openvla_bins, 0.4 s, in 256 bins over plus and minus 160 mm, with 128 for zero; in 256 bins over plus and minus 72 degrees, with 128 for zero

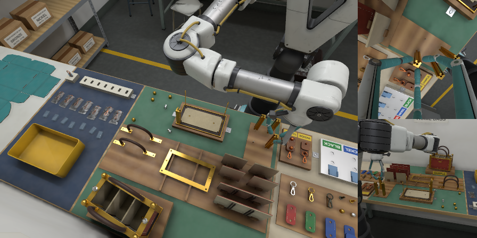R 353 62 699, 4 51 86, 35 -81 47, 29, tips 0 -21 199, 18 10 199, -18 11 199. Base. Camera 740, -4 -52 -86

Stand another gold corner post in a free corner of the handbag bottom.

128 135 139 128 128 128 42 128 128 128 128 128 128 128 128 128 128 128 128
